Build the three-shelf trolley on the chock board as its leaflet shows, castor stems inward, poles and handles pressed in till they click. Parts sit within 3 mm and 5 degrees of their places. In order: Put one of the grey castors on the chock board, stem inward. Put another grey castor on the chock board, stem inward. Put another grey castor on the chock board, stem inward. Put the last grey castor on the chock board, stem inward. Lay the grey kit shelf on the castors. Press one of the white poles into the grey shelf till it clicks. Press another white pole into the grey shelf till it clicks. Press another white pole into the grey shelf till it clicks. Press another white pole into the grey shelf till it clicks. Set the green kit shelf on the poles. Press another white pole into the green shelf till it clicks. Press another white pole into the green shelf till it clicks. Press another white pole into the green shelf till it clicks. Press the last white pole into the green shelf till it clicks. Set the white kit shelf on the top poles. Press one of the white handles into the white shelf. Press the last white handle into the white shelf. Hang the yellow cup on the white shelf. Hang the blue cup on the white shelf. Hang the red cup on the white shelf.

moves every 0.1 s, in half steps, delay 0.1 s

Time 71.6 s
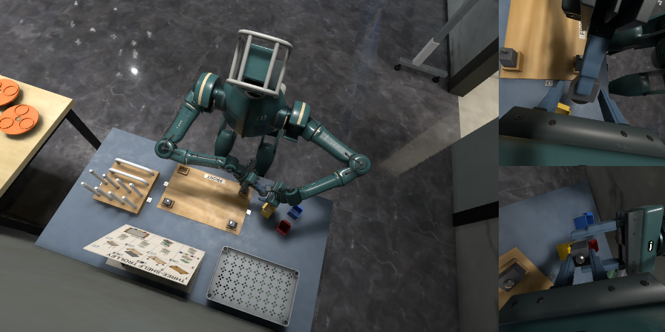C565 R544796350572560465549420464027e431762384 L546798349453581534547491588064e637730361

R489520508e488506510 L524460481
R476528515504502500500e479510518 L521462468498498495500
R460532520508506502500e468508526 L511474449496498491500
R436530527518510505500e453496534 L500488428492496485500
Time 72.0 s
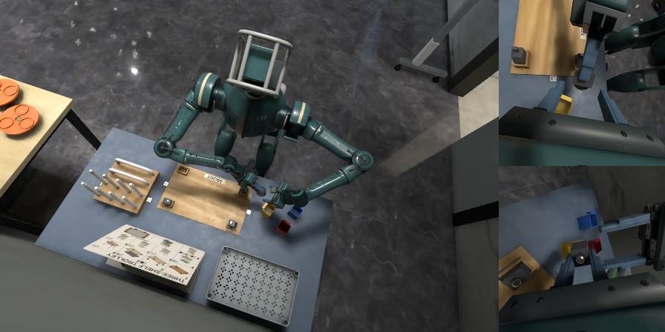C565 R541800352572561466549421462027e427764388 L551790343454582533546491588064e638728362

R410522533531518510500e437480541 L493498403491494479500
R389510538539526512500e429460548 L489502388486494475500
R380504538543530514500e429450553 L487504380485494474500
R377502539543532516500e433448557 L487506380484492475500
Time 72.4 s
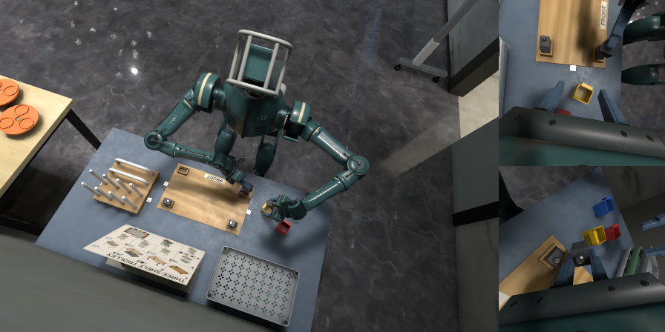C565 R520804359562573470545436438027e412757398 L550789321467591525542491590064e624722350

R376500538542536518500e439452563 L487508380484492475500
R375498540542538520500e446454567 L485508379484492475500
R375498540539540521500e451456571 L485510379483492473500
R375498540535542523500e460460571 L487510384484492475500
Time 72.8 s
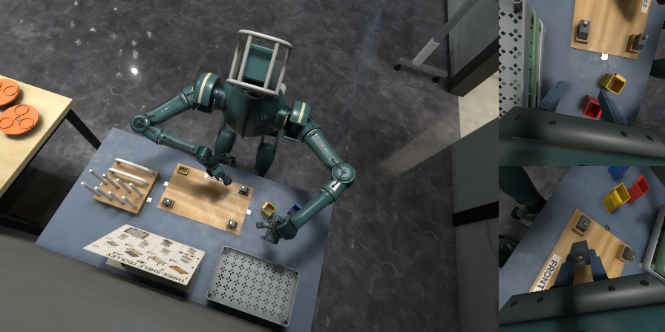C565 R493804368545587481531464412027e400748413 L547790295483598513535494594064e603720340

R374498542532544524500e464462576 L487510396484492478500
R373496543529544527500 L491508416486494484500
R375496544526546528500 L493506442489496487500
R379496544523546528500 L497504467493498492500
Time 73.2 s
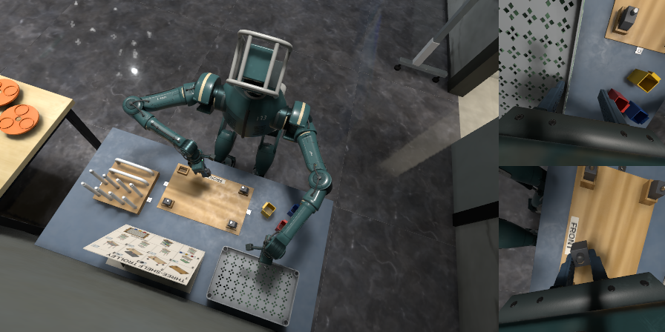C565 R466803377524597490504489401027e393741430 L545791275497600503529498596064e584724335

R385498545519544528500 L499504486
R401502540515538524500 L500502496
R428510529510528519500
R457520518505516512500
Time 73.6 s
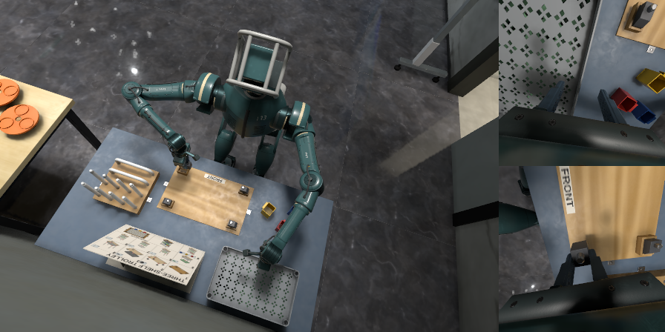C565 R444803386504600498475499403027e392739443 L544792272500600501529499596064e582725335

R481528506502508505500
R496524500501502503500
R500512500
hold
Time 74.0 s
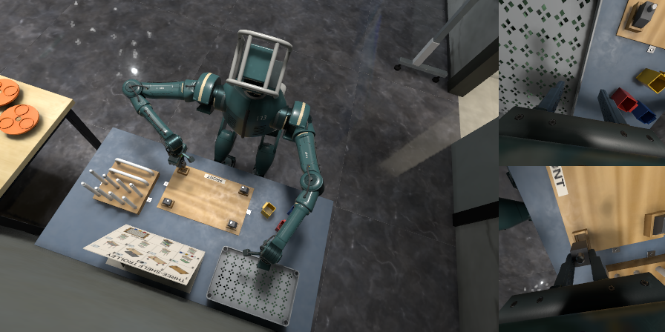C565 R440808388500600500470500405027e392740444 L544792272500600501529499596064e582725335

hold
hold
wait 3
R501500498506500494500
R501502498511500488500
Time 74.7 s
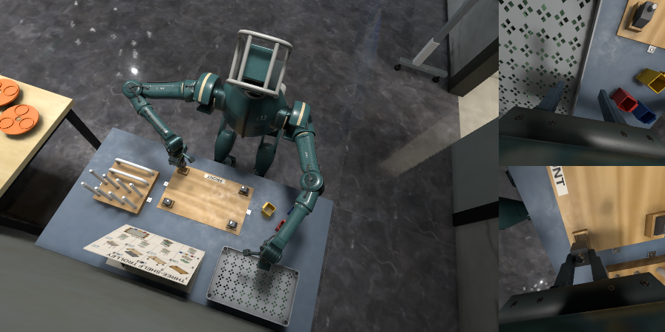C565 R440809388500600500470500405027e392740444 L544792272500600501529499596064e582725335

R500514500515500485500
R500528500514500487500
R500538500
R500542500502498496500e502506488
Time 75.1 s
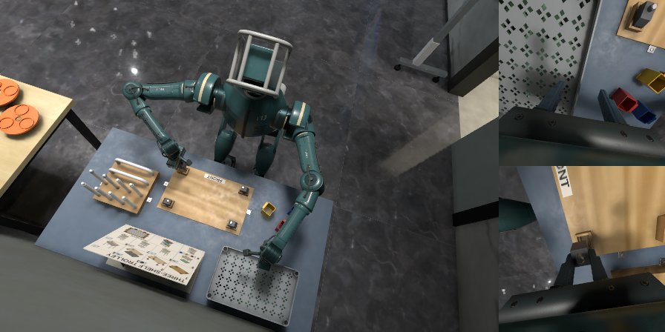C565 R440813387510599510471512405027e392742441 L544792272500600501529499596064e582725335

R500538500
R499526497500500500500
R500514500
hold
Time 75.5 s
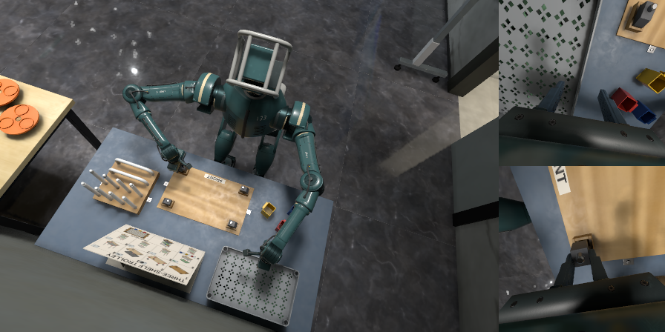C565 R440820387511599511472513405027e392743440 L544792272500600501529499596064e582725335

hold
hold
R500502500
R500506500
R500510500
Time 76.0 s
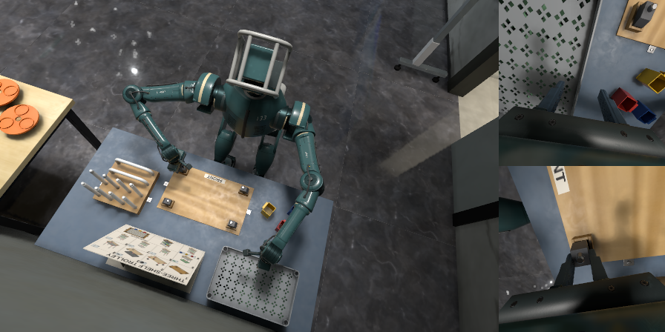C565 R440820388511599510471513405027e392743440 L544792272500600501529499596064e582725335

R500510500
R498508499
R495504497
R491504495
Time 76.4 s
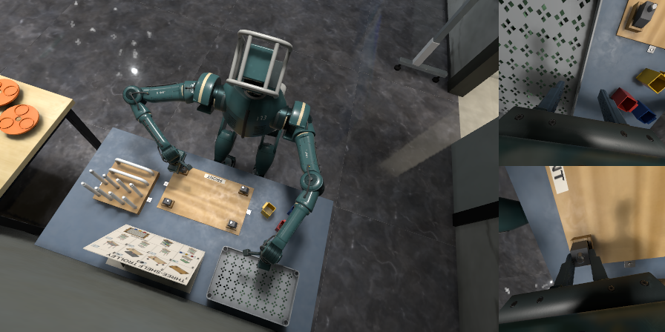C565 R440822387511599511471514405027e392743439 L544792272500600501529499596064e582725335

R492508498495500504500
R496508498494500508500
R498508499492500511500
R500508500490500510500
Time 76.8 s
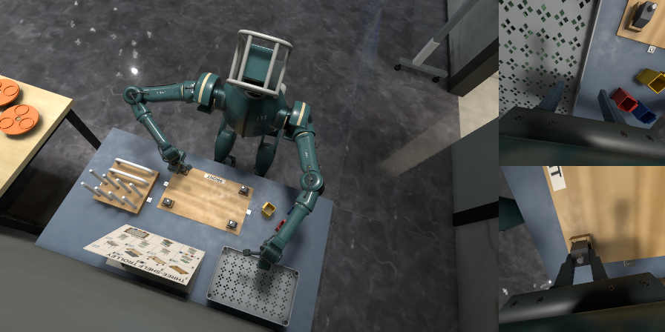C565 R440823387507599509471510405027e392744439 L544792272500600501529499596064e582725335

R502508501490500510500
R503508499493500510500
R504508500494500506500
hold
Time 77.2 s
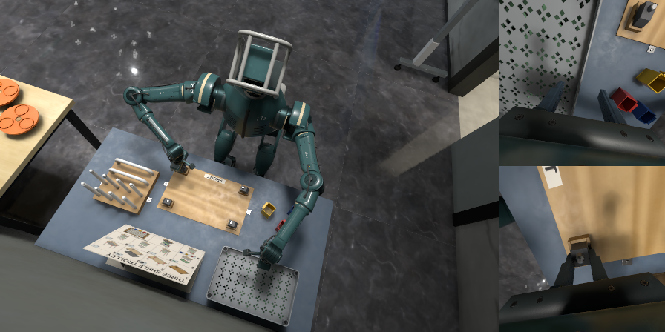C565 R440825388499600502470502404027e392744439 L544792272500600501529499596064e582725335

R502508501
hold
hold
R500500500500500500500
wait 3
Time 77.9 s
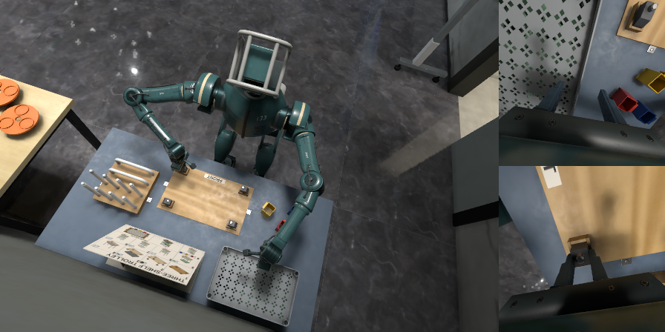C565 R440825388499600501470501404027e392745439 L544792272500600501529499596064e582725335

R500500500500500500523
hold
hold
hold
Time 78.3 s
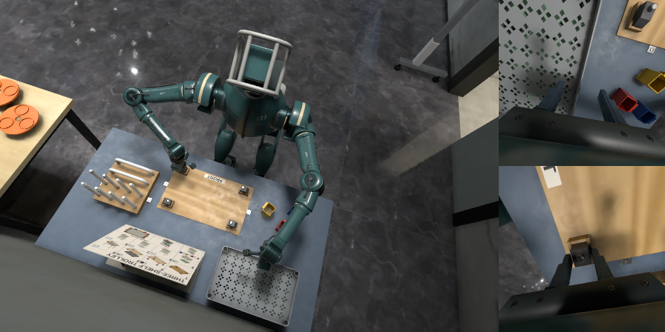C565 R440825388499600501470501404046e392745439 L544792272500600501529499596064e582725335

hold
hold
hold
R500488500
R502472501499500497500
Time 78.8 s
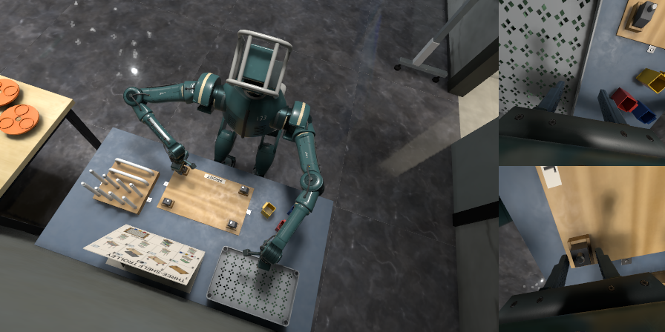C565 R440824388499600502470501404050e392744439 L544792272500600501529499596064e582725335

R499452497499498497500
R493440492500494500500
R476432473500478500500
R456430454500462500500
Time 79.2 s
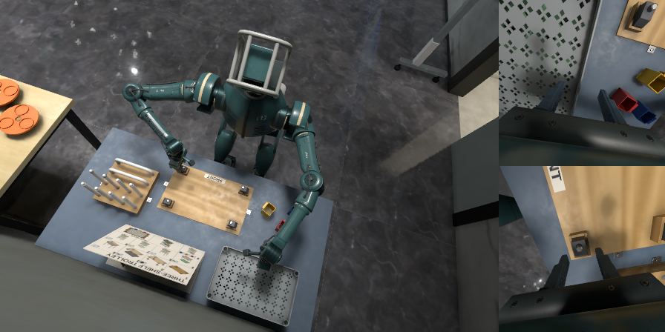C565 R438811385500600501478501403050e392740442 L544792272500600501529499596064e582725335

R441428437500448500500
R435426427500442500500
R430426422500438500500
R430428422500436500500e504476459 Le500500500
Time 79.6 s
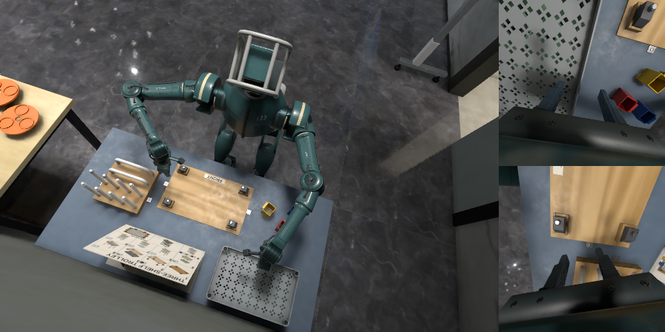C565 R424795370500600501519501402050e392737438 L544792272500600501529499596064e582725335

R429428421500436500500e507474454
R429428421497438501500e510476447
R433434426497440501500
R440442434499444502500
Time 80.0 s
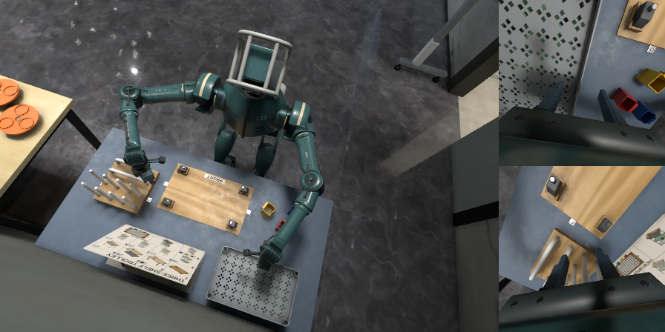C565 R409780353501600500561500421050e394731427 L544792272500600501529499596064e582725335

R455456449499458502500
R470472466499472502500
R484486483499486502500
hold
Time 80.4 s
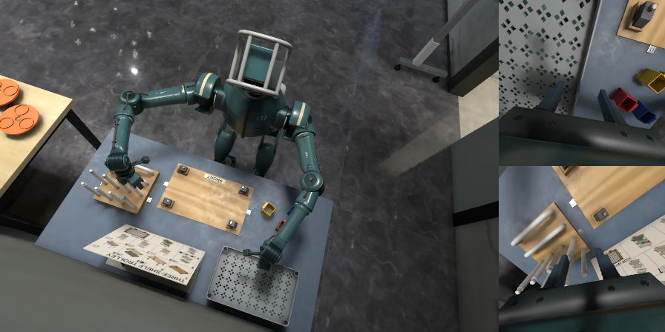C565 R402773345500600500577500436050e396729419 L544792272500600501529499596064e582725335

hold
hold
L501516498500500500476
L502534496
L502548496
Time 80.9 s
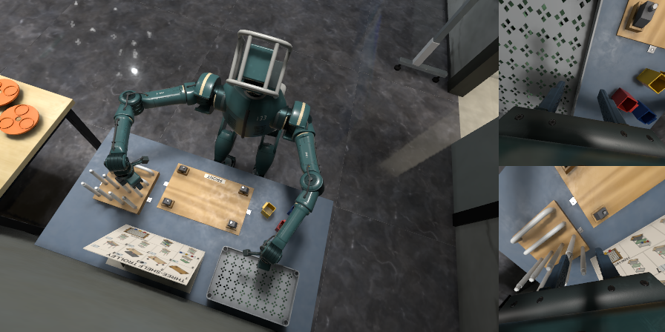C565 R402773345500600500577500436050e396729419 L544794272500600501529499596053e582727335

L499552497
L498546499
L498532499
L500516500
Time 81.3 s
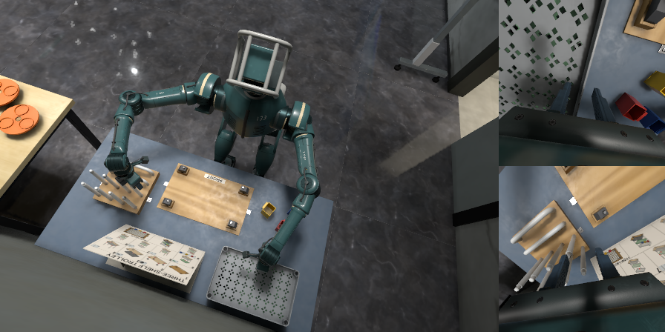C565 R402773345500600500577500436050e396729419 L544804271500600501529499596040e580732334

hold
hold
hold
L500500500500500500460
hold
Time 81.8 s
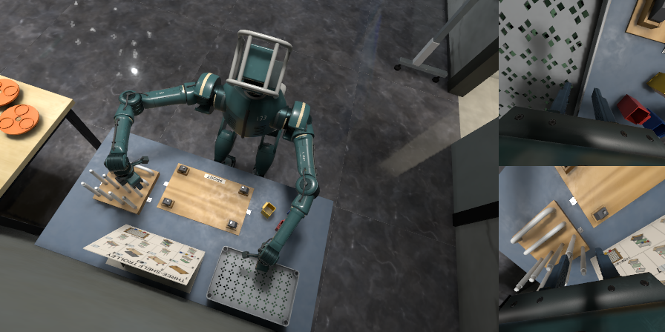C565 R402773345500600500577500436050e396729419 L545805271500600501529499596040e580733334

hold
hold
hold
hold
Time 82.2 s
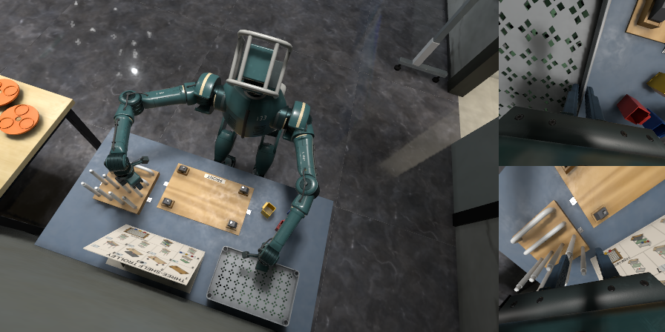C565 R402773345500600500577500436050e396729419 L545805271500600501529499596005e580733334

hold
hold
L500500500
hold
hold
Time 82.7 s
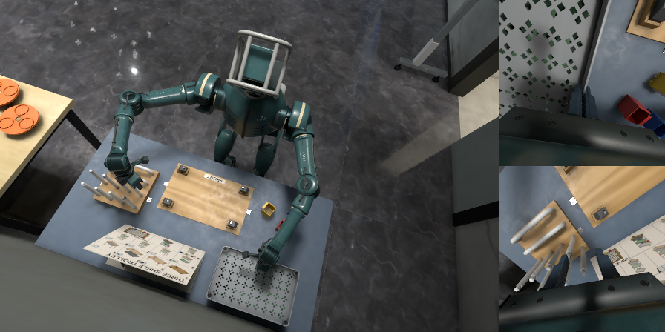C565 R402773345500600500577500436050e396729419 L544805271500600500529500596004e580733334

L500484500
L501468503
L499458506
L496458516497500501500
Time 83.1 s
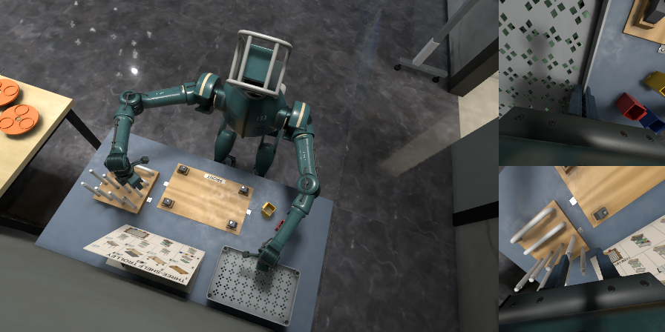C565 R402773345500600500577500436050e396729419 L545800272500600501529499596004e581730334

L489464542
L482472572
L473478597e555450516
L468484612e543452516
